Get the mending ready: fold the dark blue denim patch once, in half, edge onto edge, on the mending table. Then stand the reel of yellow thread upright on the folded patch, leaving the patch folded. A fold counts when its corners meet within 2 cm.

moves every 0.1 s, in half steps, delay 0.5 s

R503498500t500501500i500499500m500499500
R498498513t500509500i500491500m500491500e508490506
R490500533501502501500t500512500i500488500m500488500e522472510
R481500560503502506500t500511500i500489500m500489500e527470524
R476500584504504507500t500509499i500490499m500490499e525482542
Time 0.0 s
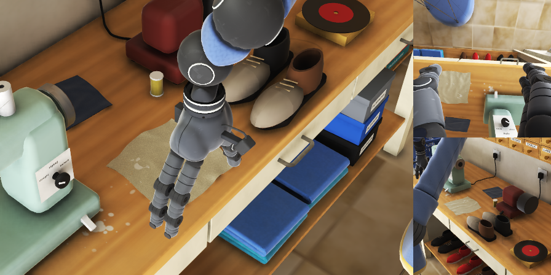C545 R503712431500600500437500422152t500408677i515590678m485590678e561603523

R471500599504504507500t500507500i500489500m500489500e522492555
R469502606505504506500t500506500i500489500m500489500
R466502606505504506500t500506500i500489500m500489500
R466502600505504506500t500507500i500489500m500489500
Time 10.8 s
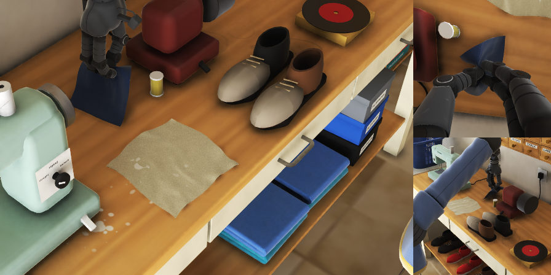C545 R455737539499600500447500415000t500492677i515507678m485507678e563620557

R482528459
R485528462
R488528465
R489528467
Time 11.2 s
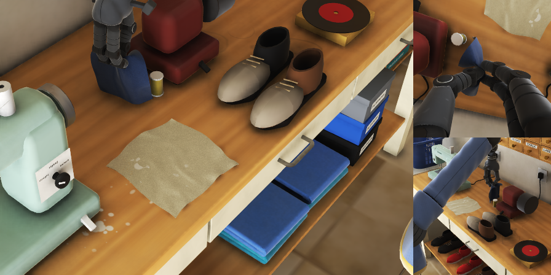C545 R461728535500600500459500409000t500492677i515507678m485507678e569612557

R488528468e478524482
R489528472e480524483
R490528474e481524485
R494528478
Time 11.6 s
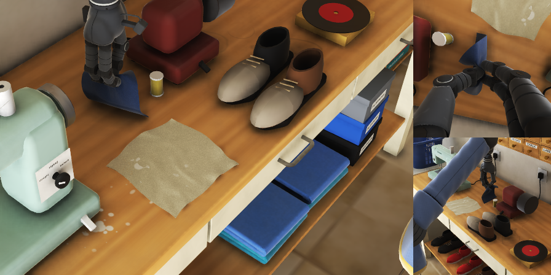C545 R457735528501600500459500409000t500492677i515507678m485507678e564616553

R494524481
R496514487
hold
R501498499
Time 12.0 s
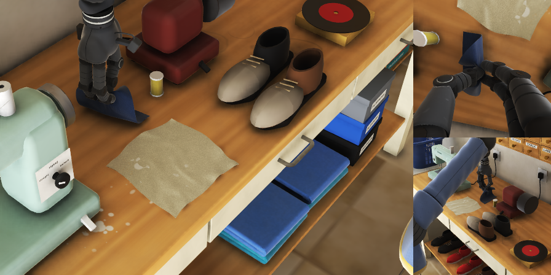C545 R455741522500600500459500409000t500492677i515507678m485507678e559620549

hold
hold
hold
Re494528514
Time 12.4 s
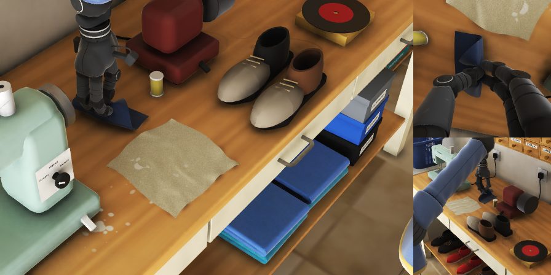C545 R453745519500600500459500409000t500492677i515507678m485507678e557624547

Re490546525
Re490550525
Re490548522
R503500497e489544515
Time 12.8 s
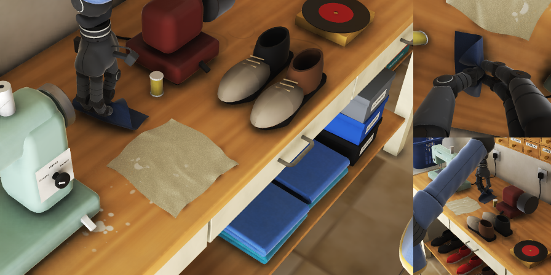C545 R453745519500600500459500409000t500492677i515507678m485507678e557624547

R503504497506502497500e484524488
R506510497513504494500e477504453
R509516498520506490500e470488419
R508522500526508487500e466490396
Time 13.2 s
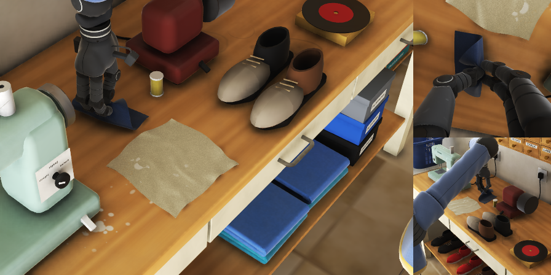C545 R453745519500600500459500409000t500492677i515507678m485507678e556630552

R507520502528508489500e462502395
R507518502525506489500
R507514502519506491500
R506510500512504495500e478530461
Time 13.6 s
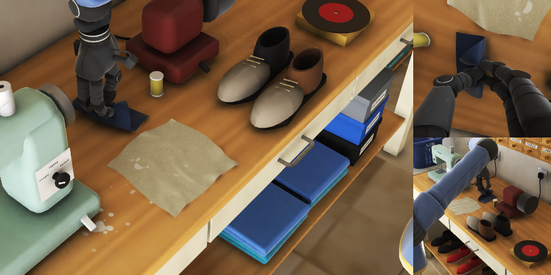C545 R454747519503600505457506410000t500492677i515507678m485507678e554634551

R504510499e487526485
R504512499e489522494
R503512497e490520495
R501510499
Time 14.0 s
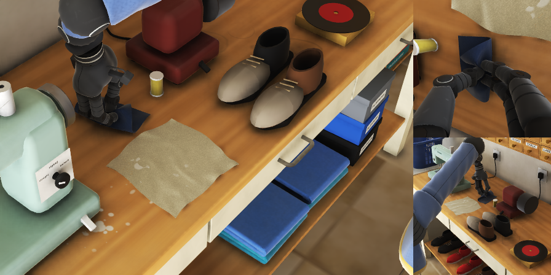C545 R456752520512597522454525415000t500492677i515507678m485507678e548633532

R501506499
Rm500478489
R501502499501500499500
hold
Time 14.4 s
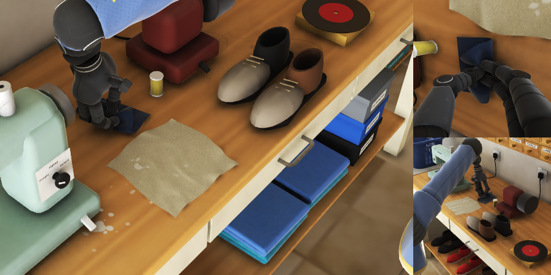C545 R456755520514596525453529416000t500492677i515507678m485507678e545637528

hold
Rt500509494i500504500m500503500
Rt500488499
Rm500503500
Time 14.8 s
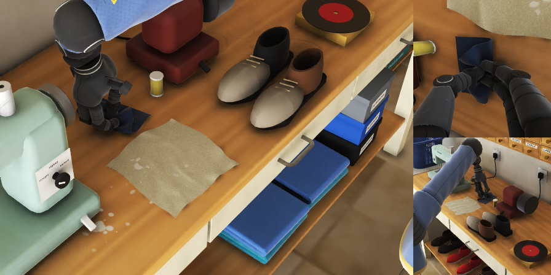C545 R456755520514596525453529416000t500492677i515507678m485507678e545638528

Rt500485501
Rt500489501
hold
hold
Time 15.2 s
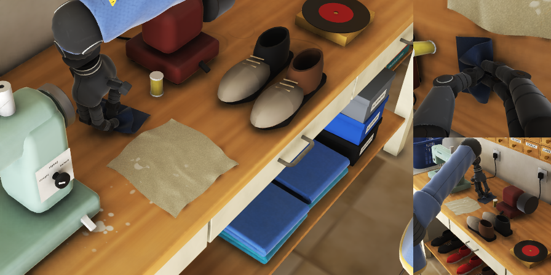C545 R456756520514596526454530417000t500492676i515508678m485508678e544638527

hold
hold
R501502499
R501504499
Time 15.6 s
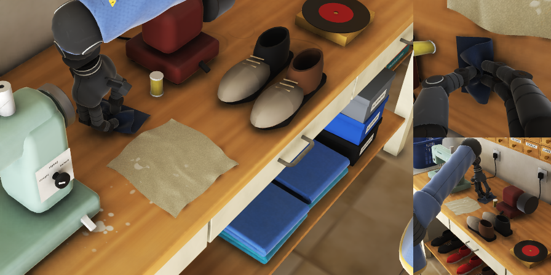C545 R456756520514596526454530416009t500476676i515508677m485508677e544638527

hold
hold
Rt500480501
Rt500474503
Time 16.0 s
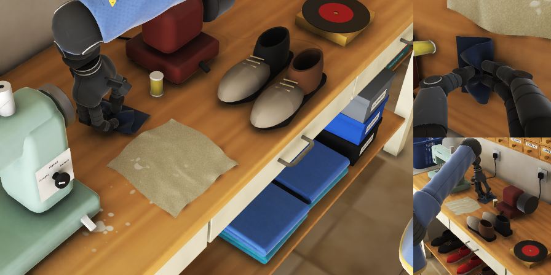C545 R456756520514596526454530416011t500474676i515508677m485508677e544638527

Rt500474502
Rt500476499
Rt500482498
Rt500488498
